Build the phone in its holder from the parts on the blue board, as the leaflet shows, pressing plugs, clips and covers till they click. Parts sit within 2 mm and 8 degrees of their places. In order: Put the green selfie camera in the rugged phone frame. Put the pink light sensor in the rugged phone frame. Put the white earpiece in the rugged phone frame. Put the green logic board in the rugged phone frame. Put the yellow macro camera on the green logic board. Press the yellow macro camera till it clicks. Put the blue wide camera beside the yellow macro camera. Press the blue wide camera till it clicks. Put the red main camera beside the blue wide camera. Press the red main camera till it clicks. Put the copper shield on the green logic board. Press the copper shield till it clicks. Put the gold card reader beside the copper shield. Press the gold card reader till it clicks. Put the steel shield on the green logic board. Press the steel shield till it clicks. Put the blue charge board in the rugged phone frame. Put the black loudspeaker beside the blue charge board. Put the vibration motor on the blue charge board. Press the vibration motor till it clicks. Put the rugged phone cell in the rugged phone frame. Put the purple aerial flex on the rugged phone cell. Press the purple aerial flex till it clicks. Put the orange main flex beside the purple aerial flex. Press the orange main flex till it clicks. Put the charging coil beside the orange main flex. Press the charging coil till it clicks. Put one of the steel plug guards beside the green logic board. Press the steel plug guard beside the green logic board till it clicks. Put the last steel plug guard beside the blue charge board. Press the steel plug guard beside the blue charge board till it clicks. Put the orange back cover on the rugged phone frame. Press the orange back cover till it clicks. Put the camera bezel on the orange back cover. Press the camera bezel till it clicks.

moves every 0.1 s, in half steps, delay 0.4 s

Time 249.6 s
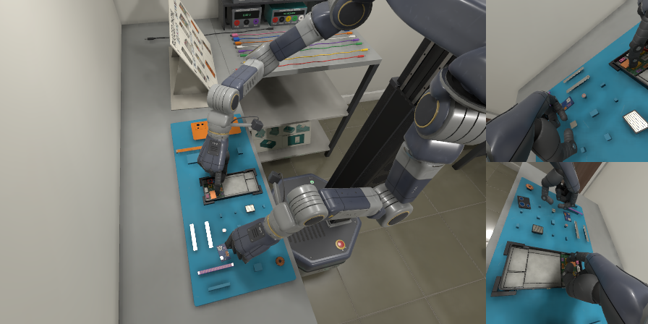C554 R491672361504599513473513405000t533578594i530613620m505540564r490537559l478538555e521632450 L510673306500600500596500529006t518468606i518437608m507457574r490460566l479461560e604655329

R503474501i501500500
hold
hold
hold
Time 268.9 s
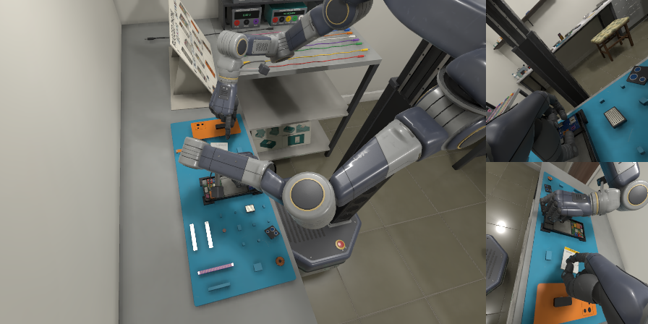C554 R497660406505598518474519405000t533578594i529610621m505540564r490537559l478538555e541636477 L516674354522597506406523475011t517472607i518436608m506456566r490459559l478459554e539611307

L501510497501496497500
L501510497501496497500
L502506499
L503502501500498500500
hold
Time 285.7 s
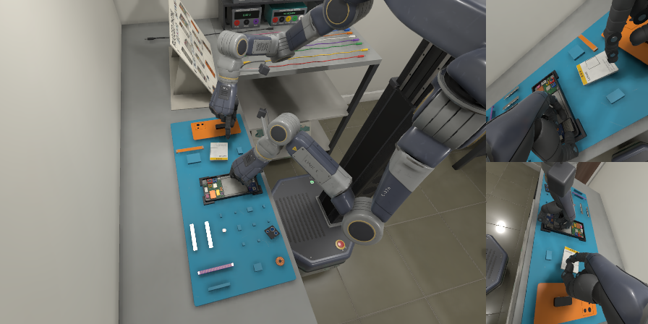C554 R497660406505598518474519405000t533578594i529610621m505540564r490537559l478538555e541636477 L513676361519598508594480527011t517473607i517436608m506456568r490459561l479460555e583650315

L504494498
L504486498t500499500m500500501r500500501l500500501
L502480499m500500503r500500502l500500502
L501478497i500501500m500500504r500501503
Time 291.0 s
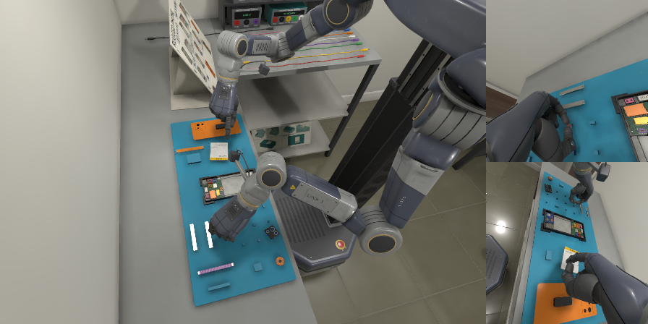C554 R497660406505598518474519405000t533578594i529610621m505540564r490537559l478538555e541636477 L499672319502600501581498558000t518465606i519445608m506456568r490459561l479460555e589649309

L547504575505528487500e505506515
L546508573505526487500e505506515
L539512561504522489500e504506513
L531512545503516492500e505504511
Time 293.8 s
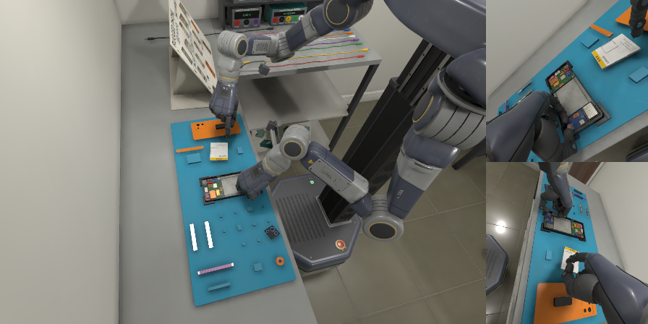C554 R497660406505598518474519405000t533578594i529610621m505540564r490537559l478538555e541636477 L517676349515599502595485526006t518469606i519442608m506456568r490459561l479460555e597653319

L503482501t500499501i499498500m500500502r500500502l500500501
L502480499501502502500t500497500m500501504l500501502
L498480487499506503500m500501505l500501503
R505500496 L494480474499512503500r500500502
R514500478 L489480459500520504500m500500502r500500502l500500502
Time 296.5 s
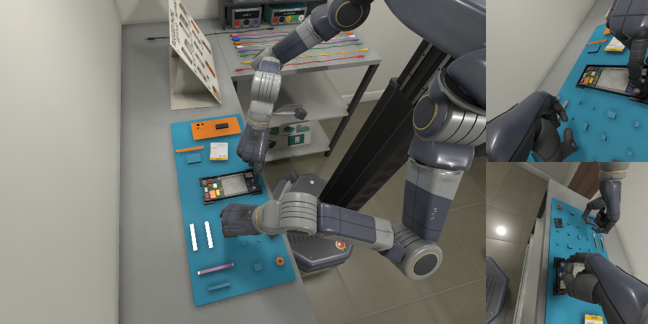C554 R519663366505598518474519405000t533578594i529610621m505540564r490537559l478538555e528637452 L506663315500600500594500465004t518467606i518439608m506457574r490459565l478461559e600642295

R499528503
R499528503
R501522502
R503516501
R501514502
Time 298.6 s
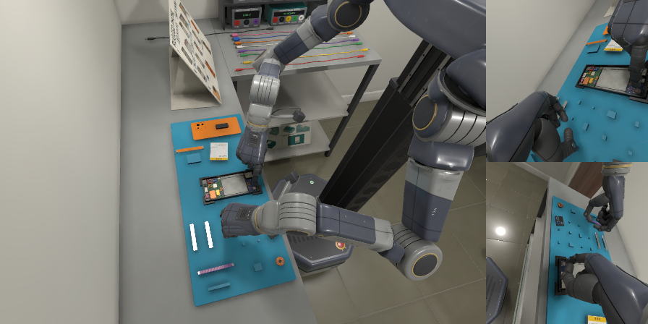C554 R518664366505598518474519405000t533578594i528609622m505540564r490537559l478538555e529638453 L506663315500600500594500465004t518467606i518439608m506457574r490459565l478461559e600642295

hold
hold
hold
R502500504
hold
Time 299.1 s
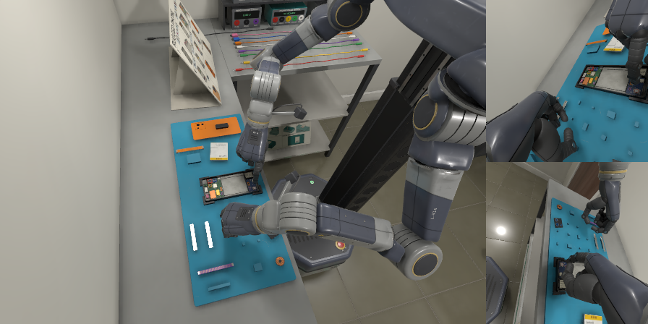C554 R518662366505598518474519405000t533578594i528609621m505540564r490537559l478538555e528637452 L506663315500600500594500465004t518467606i518439608m506457574r490459565l478461559e600642295

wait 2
Lt500501501i499498502m500500501
Lt500507508i499490511m499499511
Lt501520517i498474517m498489532
Lt499534517i502463514m498460547
Lt498535509i506468505m498439538
Lt498525501i506482499m502454519
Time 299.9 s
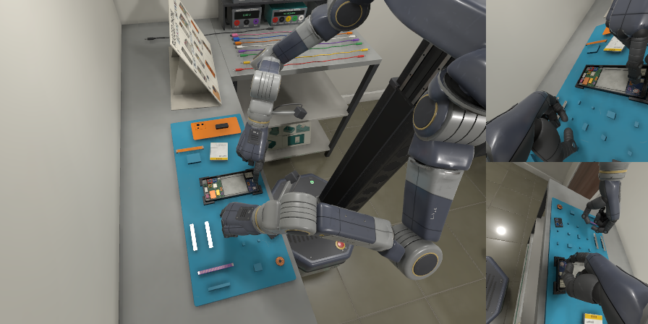C554 R519663366505598518474519405000t533578594i528609621m505540564r490537559l478538555e528638453 L506663315500600500594500465005t518467607i518438610m506457575r490459565l478461559e600642295

Lt498513497i505493498m503472502
Lm502490499
hold
hold
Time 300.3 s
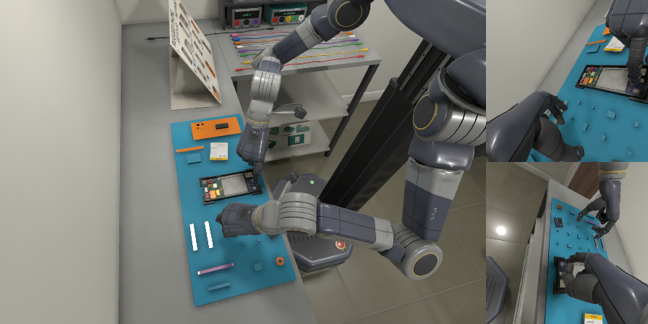C554 R518663366505598518474519405000t533578594i528609621m505540564r490537559l478538555e528638453 L506663315500600500594500465084t516504625i521398626m504411626r490459565l478461559e600642295

hold
hold
hold
hold
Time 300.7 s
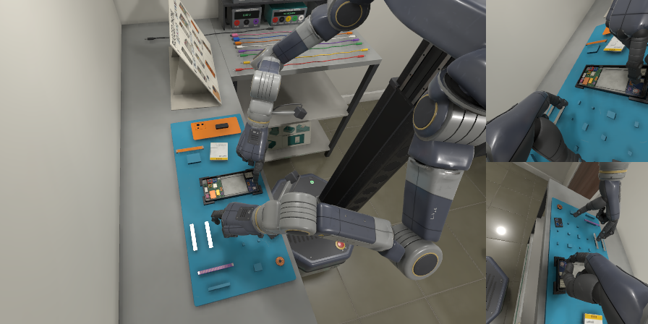C554 R518663366505598518474519405000t533578594i528609621m505540564r490537559l478538555e528638453 L506663315500600500594500465096t515512623i524398625m506394625r490459565l478461559e600642295

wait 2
R500496518500502500500 L500500509500492500500t500489502i500505500m500507500
R496492538500504500500 L498500519500486500500i500508500m500512500
R493488559500506500500e523504542 L495500531500478500500m500505500
R492484575500508500500e532506553 L494500538498472501500t500496500m500505500
R492482588500508500500e544508559 L492500544498466501500t500495500i500494499
R489480596500508500500e551506560 L491500546500462500500t500499500i500499500m500503500
R488480599502510499500e554504556 L491500546500462500500i500501500
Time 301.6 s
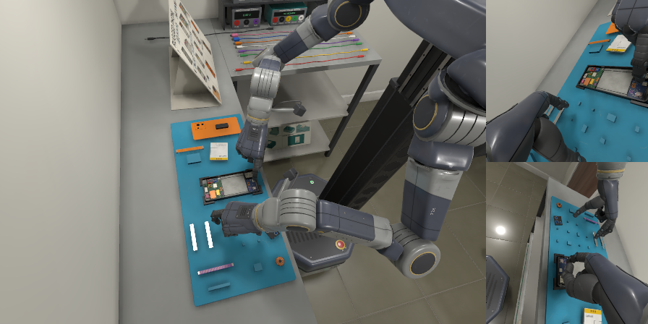C554 R518662371506598518472519406000t533578594i528609621m505540564r490537559l478538555e531639458 L506663317500600501596500472084t515503624i523405627m506402625r490459565l478461559e600644298

R488480599502510499500e554502552 L491502546500462500500t500502500
R490480598502508499500e555498549 L491502546500460500500
R488480599502508499500e553494545 L491502546500460500500
R488480599502510499500e550492540 L492502548500462500500
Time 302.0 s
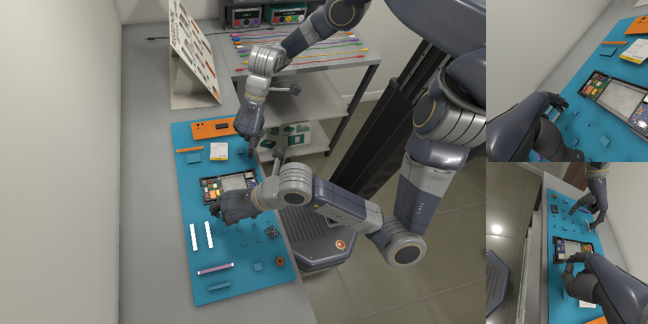C554 R515658391506598517466519408000t533578594i528609621m505540564r490537559l478538555e543640471 L504664326500600500600500498080t515499625i523403626m506405625r490459565l478461559e595647304

R487480597500510500500 L491502546500462500500
R489478596500508500500 L491502546500462500500
R489480596502508499500 L491502546501460502500
R490482589502508499500 L491502546501460502500
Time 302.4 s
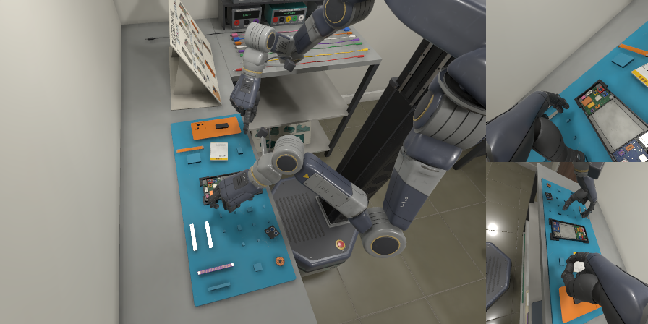C554 R512653412508598517460519410000t533578594i528609621m505540564r490537559l478538555e555640481 L501664337500600500596500527080t515501625i523406626m506405625r490459565l478461559e586648309

R492484579502508499500 L491502546500462500500
R494486561502506499500 L492502548500462500500
R496490542500504500500 L492502548500462500500
R497494521 L491502546500462500500
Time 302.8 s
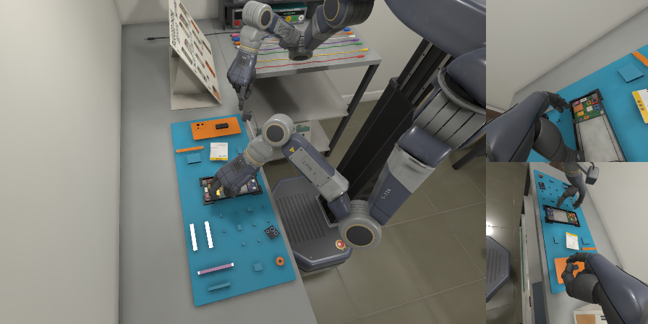C554 R509649431509598516455519413000t533578594i528609621m505540564r490537559l478538555e563638485 L499665346500600501586500551080t515501625i523406626m506405625r490459565l478461559e577647312

L490500545500464500500
L491500537501468502500e479498568
L494500529501476502500e514518589
L499502525500478500500e527520593
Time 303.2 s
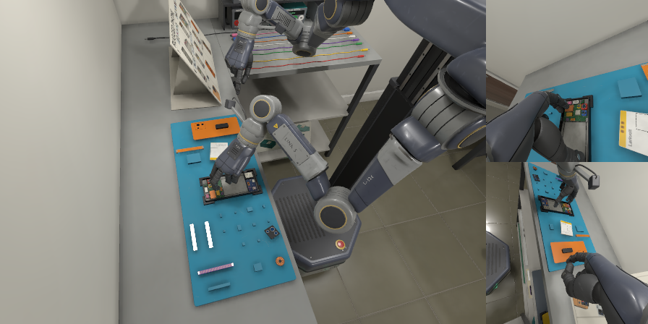C554 R507647446510598516450519415000t533578594i528609621m505540564r490537559l478538555e567636489 L497666357500600500565500576080t515501625i523406626m506405625r490459565l478461559e560642323

L498502528500476500500e520506592
L494504534500472500500e513494596
L492502539501466502500e505480598
L493502546501464502500e499468594
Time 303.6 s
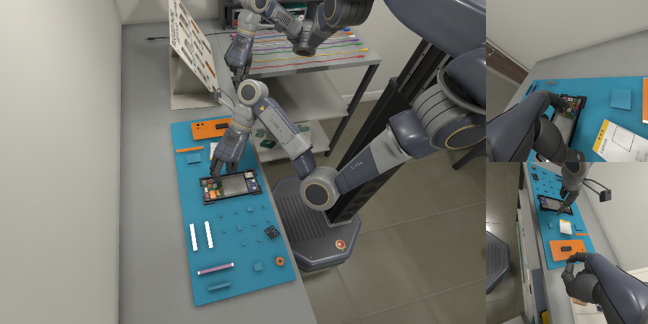C554 R507647446510598516451519415000t533578594i528609621m505540564r490537559l478538555e567636489 L494666365500600500547500588080t515501625i523406626m506405625r490459565l478461559e560644341

L493502546500464500500e490458585
L494504543500466500500e484456568
R504498498 L495502536500470500500e481456552
L495500527501476502500e482464536
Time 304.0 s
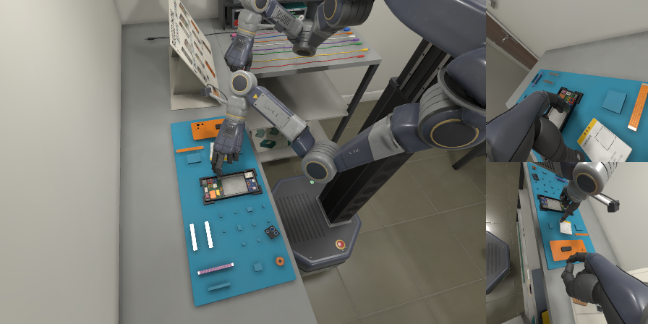C554 R507647446510598516451519415000t533578594i528609621m505540564r490537559l478538555e567636489 L493667372500600500528500596080t515501625i523406626m506405625r490459565l478461559e562642356

L497500517501484502500
hold
L503498501
hold
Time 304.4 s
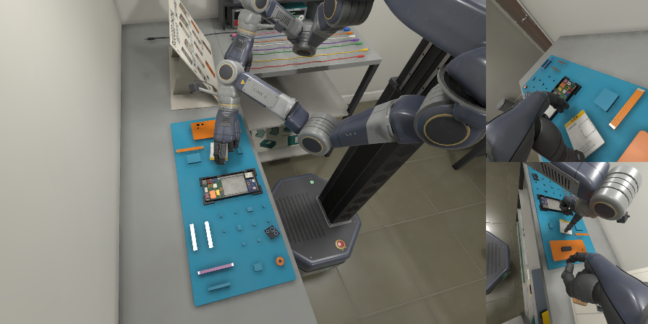C554 R507647446510598516451519415000t533578594i528609621m505540564r490537559l478538555e567636489 L491667382500600499501501600080t515501625i523406626m506405625r490459565l478461559e558631373

L502498499
hold
hold
R503498496 L503498496
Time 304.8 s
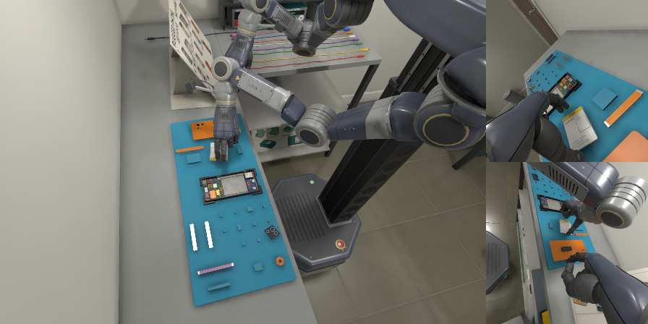C554 R507647446510598516451519415000t533578594i528609621m505540564r490537559l478538555e567636489 L491668384499600500496500600080t515501625i523406626m506405625r490459565l478461559e557630374

L502498495
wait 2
L496510497
L491522495
L494522496502498499500
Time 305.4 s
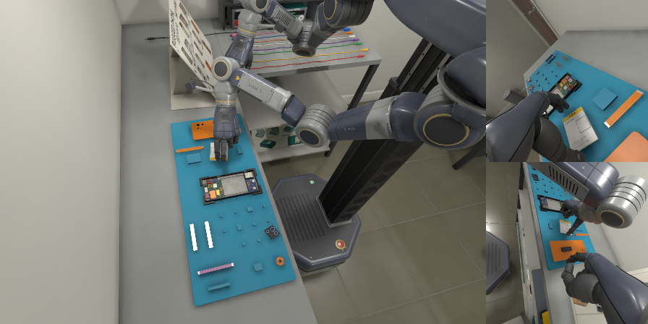C554 R507646445510598516451519415000t533578594i528609621m505540564r490537559l478538555e567636489 L491667383499600500496500600080t515501625i523406626m506405625r490459565l478461559e557630374

L499514498
L502508499500500500500
L502506499
hold
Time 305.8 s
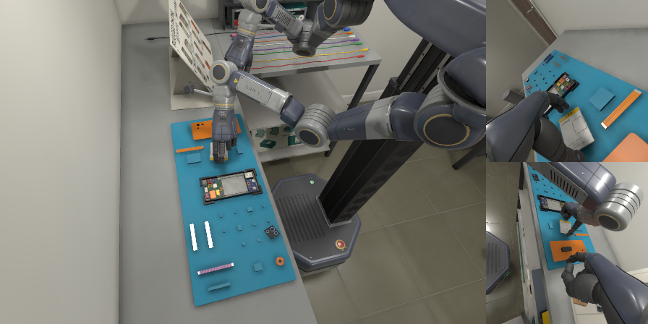C554 R507646445510598516451519415000t533578594i528609621m505540564r490537559l478538555e567636489 L489671383500600500496500600080t515501625i523406626m506405625r490459565l478461559e556629374

hold
hold
Lt500496500i500504500m500505500
hold
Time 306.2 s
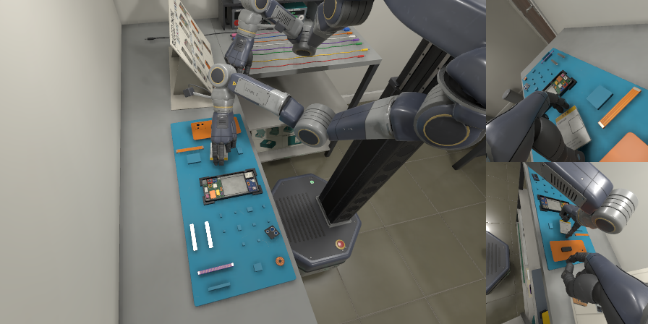C554 R507646445510598516451519415000t533578594i528609621m505540564r490537559l478538555e567636489 L489673383500600500496500600080t515501625i523406626m506405625r490459565l478461559e556629374

Lt500496500i500504500m500505500
Lt500496500i500504500m500505500
Lt500496500i500504500m500505500
Lt500501500i500504500m501500500
Lt500498500i501500500m500501500
Lt500493500i500501500m500503500r500500499l501500499
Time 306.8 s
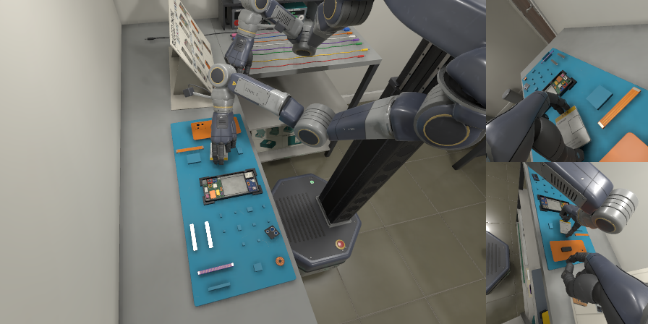C554 R507646445510598516451519415000t533578594i528609621m505540564r490537559l478538555e567636489 L489673383500600500496500600072t515497625i523410626m506410625r490459565l478461559e556629374

Lt500488500i500503500m500505500r500500497l501500497
Li499504500
Lt500489500i499506500m500507499r500500497
Lr500500497l500500498
Ll500500498
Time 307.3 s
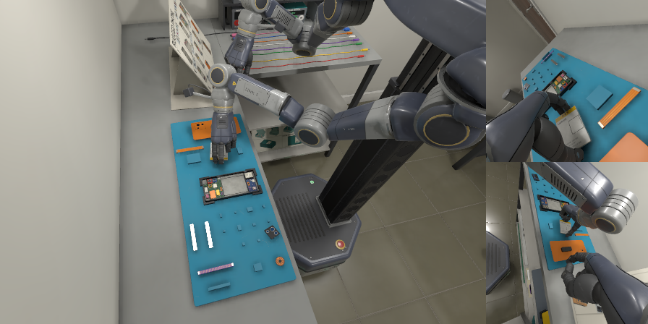C554 R507646445510598516451519415000t533578594i528609621m505540564r490537559l478538555e567636489 L489673383500600500496500600068t515495624i524412625m506412625r490459564l479461558e556629374

Li500505500r500500497l500499498
L504494498
L504490498r500499497l500499498
L502486499
L502484499
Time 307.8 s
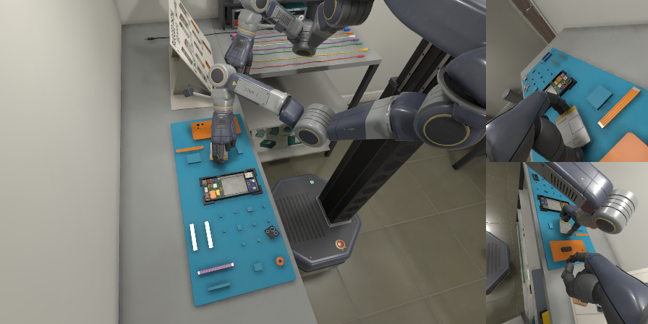C554 R507646445510598516451519415000t533578594i528609621m505540564r490537559l478538555e567636489 L489673383500600500496500600068t515495624i523412625m506412625r490460560l479460555e556629374

L505486496500504500500t501489500r499499498l500499498
L506488490500510500500
L508492485500516500500
L509492478500524500500
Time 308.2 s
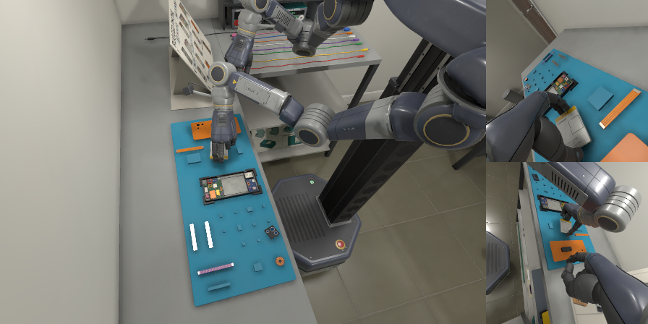C554 R507646445510598516451519415000t533578594i528609621m505540564r490537559l478538555e567636489 L489670383500600500496500600068t515495624i524412625m506412625r490459557l479459553e556629374

L514492473500532500500
L515494471500536500500
L517496470500536500500
L517496470500538500500
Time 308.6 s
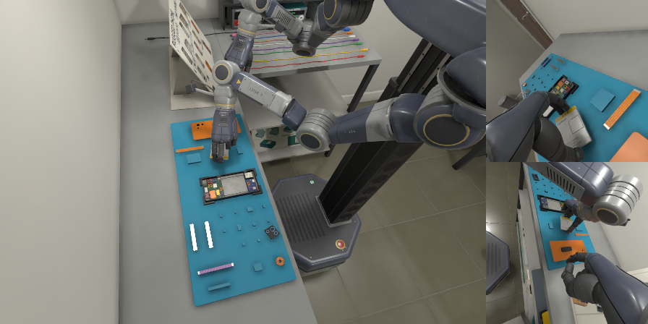C554 R507646445510598516451519415000t533578594i528609621m505540564r490537559l478538555e567636489 L490669381500600500505500600068t516495624i524412625m506412625r490458556l478458551e558632372

L514496469500538500500
L514498469500538500500
L515500471500538500500
L517500470498538501500
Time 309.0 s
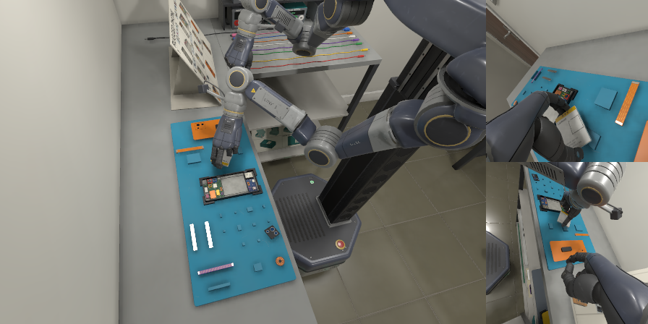C554 R507646445510598516451519415000t533578594i528609621m505540564r490537559l478538555e567636489 L493667374500600500535500594068t516495624i524412625m506412625r490458556l478458551e567643363

L516500468498538501500
L514500469500536500500
L515500471501536502500
L515502471501538502500
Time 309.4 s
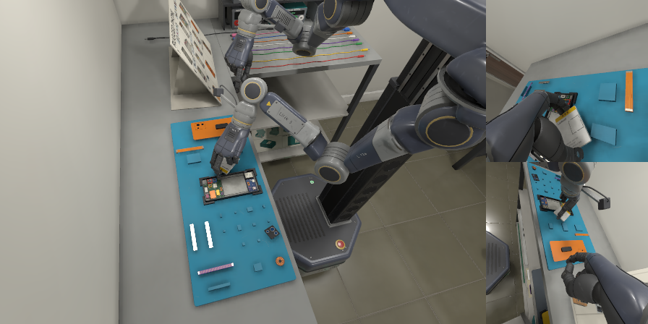C554 R507646445510598516451519415000t533578594i528609621m505540564r490537559l478538555e567636489 L495667369500600500558500582068t516495624i524412625m506412625r490458556l478458551e573647356

L514504469500538500500
L514504469500538500500
L515504471500536500500
L514506473500532500500
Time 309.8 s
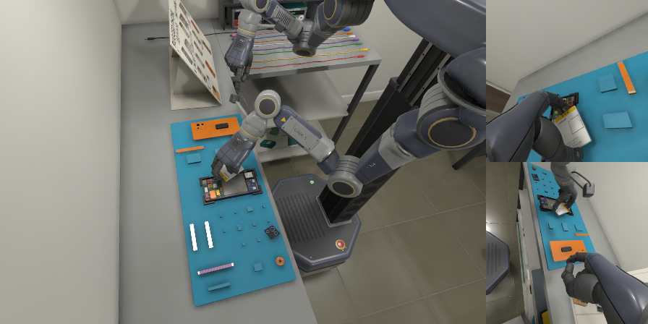C554 R507646445510598516451519415000t533578594i528609621m505540564r490537559l478538555e567636489 L499668361500600500580500559068t516495624i524412625m506412625r490458556l478458551e583653347

L511506477500526500500
L509506482500520500500
L506504490501514502500
hold
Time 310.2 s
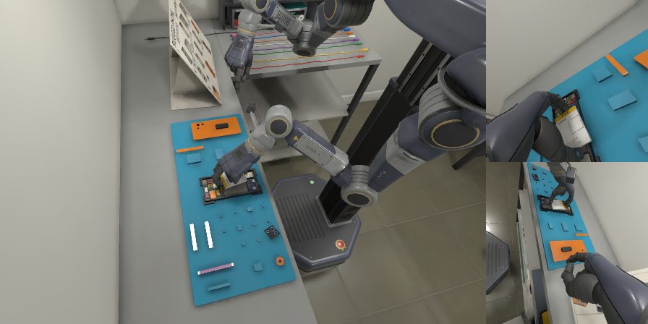C554 R507646445510598516451519415000t533578594i528609621m505540564r490537559l478538555e567636489 L501669356500600500592500538068t516495624i524412625m506412625r490458556l478458551e590654342

hold
Lt499489500r500499500
hold
hold
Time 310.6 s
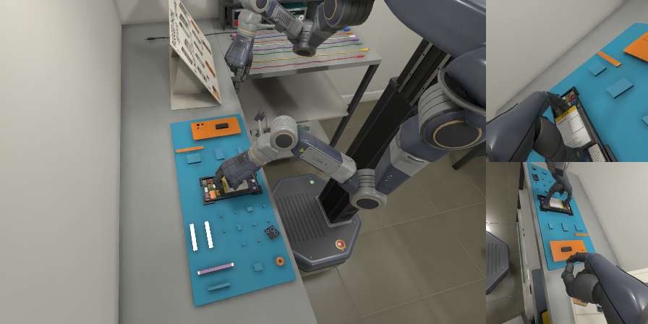C554 R507646445510598516451519415000t533578594i528609621m505540564r490537559l478538555e567636489 L502670353499600500597501525068t516495624i524412625m506412625r490458556l478458551e595655340

hold
L504500498
hold
L502500499
hold
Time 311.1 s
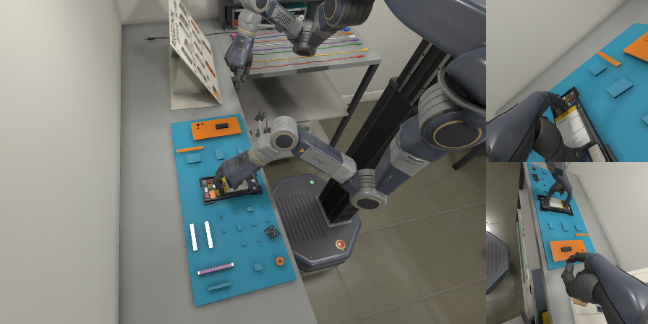C554 R507646445510598516451519415000t533578594i528609621m505540564r490537559l478538555e567636489 L502670353499600500597501525068t515495624i524412625m506412625r490457556l478458551e595655340

hold
L502504499499500498500
L502508499
L502508499
L502506499
Lt501489500i499505500
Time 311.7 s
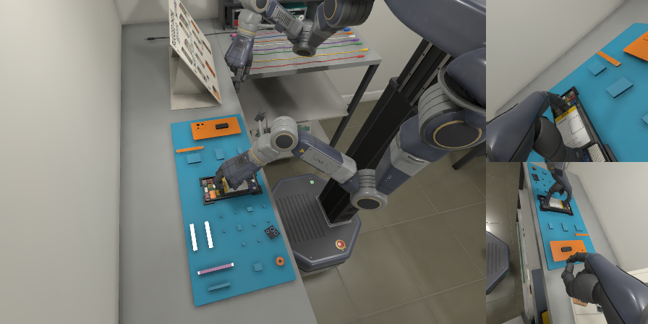C554 R507646445510598516451519415000t533578594i528609621m505540564r490537559l478538555e567636489 L502671353499600500597500526068t515495624i524412625m506412625r490457556l478458551e595655340

hold
hold
Lt500495500i500502500m500503500
Lt499500500i501500500m500500501
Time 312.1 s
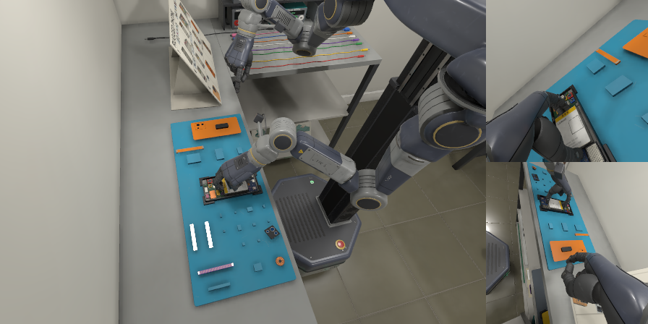C554 R507646445510598516451519415000t533578594i528609621m505540564r490537559l478538555e567636489 L502672353500600500597500526068t515495624i524412625m506412625r490457556l478458551e595655340

Lt500501500i500498500m500498500
Lt500502500i500497500m500497500
L502500499502500499500t500502500i500497500m500497500
Lm500498500
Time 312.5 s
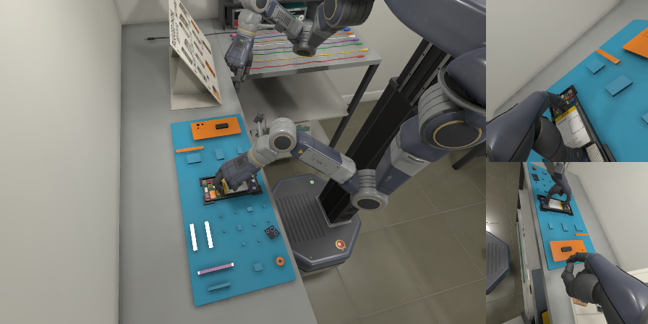C554 R507646445510598516451519415000t533578594i528609621m505540564r490537559l478538555e567636489 L502672353500600500597500526069t515496624i523412625m506412625r490457556l478458551e595655340

Lm500498500
hold
L501498497m500498500
L501492497
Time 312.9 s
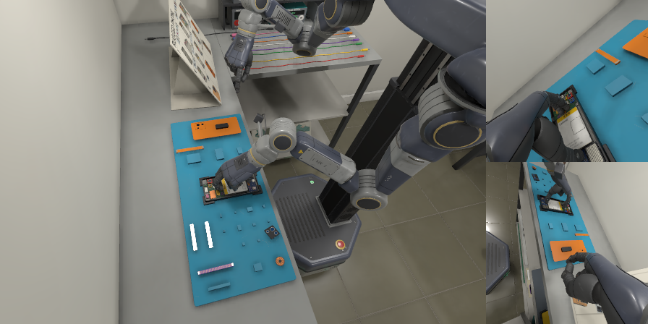C554 R507646445510598516451519415000t533578594i528609621m505540564r490537559l478538555e567636489 L502672353501600500597499526073t515498624i524409625m506410625r490457556l478458551e595655340

L502482499
L502474499i500499500r500501502l500501502
L502478499r500501504l501503503
L502488499r500503505l501502505
Lr500501506l500501503
Ll500500502
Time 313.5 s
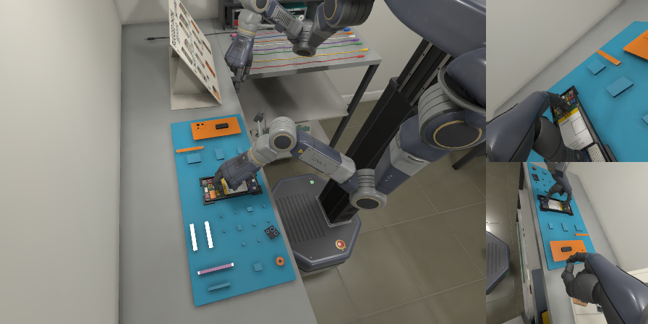C554 R507646445510598516451519415000t533578594i528609621m505540564r490537559l478538555e567636489 L502670353501600500597499526075t515499624i524409625m506408625r490457556l478458551e594655340

Lr500500504l500500502
Lm500501500
Lt501503500i498496500m499512499
Lt501508500i495491500m498532484r500500501
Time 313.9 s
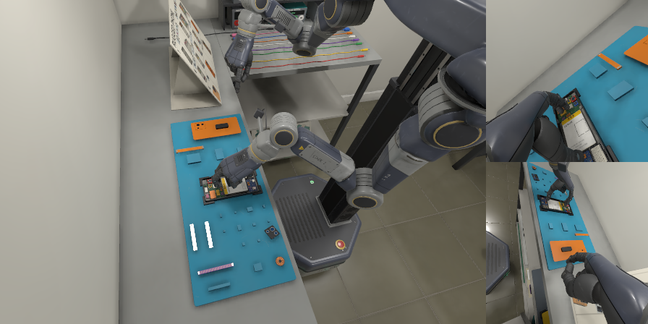C554 R507646445510598516451519415000t533578594i528609621m505540564r490537559l478538555e567636489 L502668353501600500597499526076t515499624i524408625m506408625r490460562l478461556e593655341

Lt500511499i493488499m499545461l501500501
Lt500510499i494491498m501533456l501500502
Lt500506499m501516470
Lm501504488
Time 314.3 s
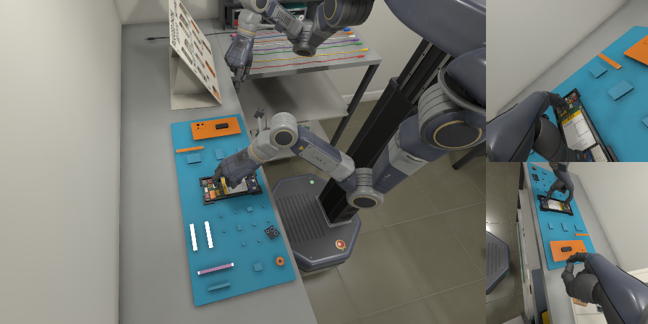C554 R507646445510598516451519415000t533578594i528609621m505540564r490537559l478538555e567636489 L502668353501600500597499526075t515499624i523407625m506410625r490460565l478461557e593655341

Li499499500m500502493
hold
hold
hold
